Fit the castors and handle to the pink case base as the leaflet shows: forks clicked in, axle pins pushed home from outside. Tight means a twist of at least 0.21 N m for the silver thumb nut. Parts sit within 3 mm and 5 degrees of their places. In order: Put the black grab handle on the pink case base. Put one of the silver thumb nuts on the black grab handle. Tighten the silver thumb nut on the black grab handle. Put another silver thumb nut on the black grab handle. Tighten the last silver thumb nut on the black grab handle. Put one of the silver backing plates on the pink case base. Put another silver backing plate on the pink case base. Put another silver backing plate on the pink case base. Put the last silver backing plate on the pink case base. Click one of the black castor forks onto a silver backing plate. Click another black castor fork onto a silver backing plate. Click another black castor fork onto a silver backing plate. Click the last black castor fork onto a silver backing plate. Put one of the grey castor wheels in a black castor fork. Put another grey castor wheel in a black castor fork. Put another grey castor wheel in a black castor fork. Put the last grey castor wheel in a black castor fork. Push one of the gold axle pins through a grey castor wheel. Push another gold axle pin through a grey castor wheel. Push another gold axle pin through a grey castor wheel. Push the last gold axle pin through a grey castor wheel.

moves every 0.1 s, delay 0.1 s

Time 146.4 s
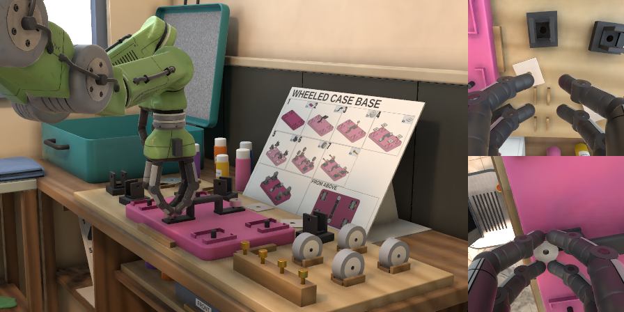C510 R470578555500600500591500541000t519492647i518508647m482508647r482492647e442513482 L456564624500600500445500583024t519520646i518480647m482480647r482520647e405529572

Rt500515492i500478488m500480489r500520489
Rt500523487i500467479m500469480r500531480
Rt500523486i500467477m500467477r500533477
Rt499526484i500464474m500465475r500535475
R499500499500504500500t499521487i500470480m500471481r500529481
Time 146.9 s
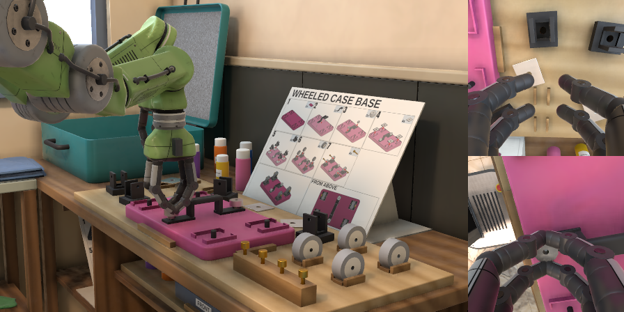C510 R470578555501600500591499541000t519496645i518503645m482504645r482497645e442513482 L456564624500600500445500583024t519520646i518480647m482480647r482520647e405529572

R499501499500524500500t499524485i500466476m500467477r500533477
R500501499500546500500t499527482i500462472m500463473r500537473
R500501499500558500500t499530479i500459467m500460468r500540468
R500501499500561500500
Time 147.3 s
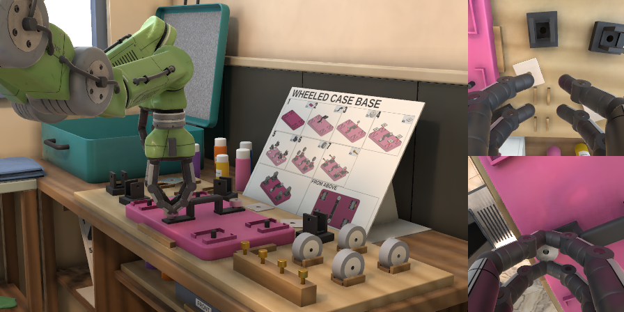C510 R470578555500600500600500510000t519496646i518504646m482504645r482497645e442515482 L456564623500600500445500583024t519520646i518480647m482480647r482520647e405529572

R500501499500561500500r500539469
R499501499501561500500
R499501499500561500500
R500501499500560500500i500458466
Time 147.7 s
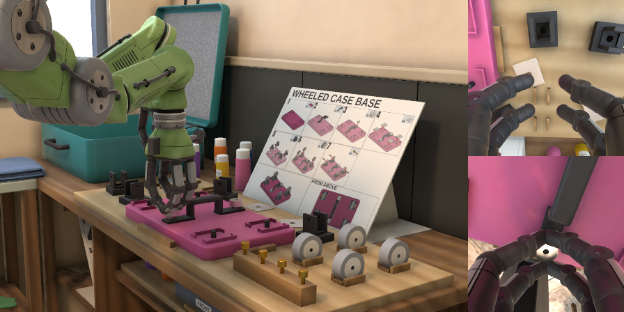C510 R470578555500600500572500431000t519496646i518504646m482504645r482497645e442518482 L456564623500600500445500583024t519520646i518480647m482480647r482520647e405529572

R500501499500560500500
R499501499500561500500
R499501499500562500500
R500501499500561500500
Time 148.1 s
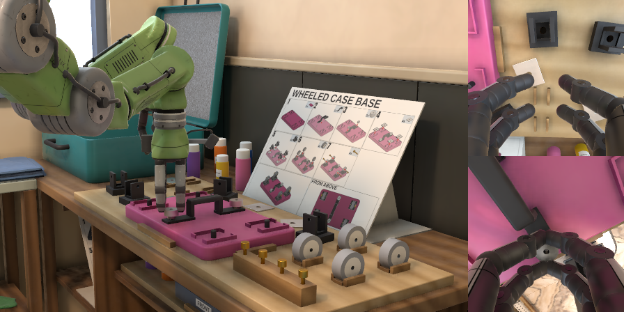C510 R470578555500600500507500400000t519496646i518504646m482505645r482496645e443522482 L456564623500600500445500583024t519520646i518480647m482480647r482520647e405529572

R499501499500560500500
R499501499500561500500
R499501499500561500500
R499501499500561500500
